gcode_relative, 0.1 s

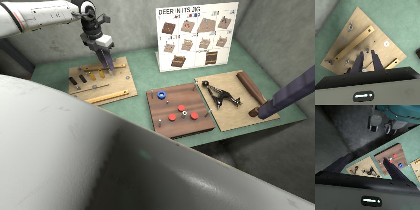R 324 -185 319, 0 0 -100, 0 100 0, 128. L 487 480 73, -1 0 -100, 5 -100 0, 30. Base. Head 25 59. Camera 131 28 535, 46 22 -86, 42 -91 0

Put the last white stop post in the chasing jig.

G4 P0
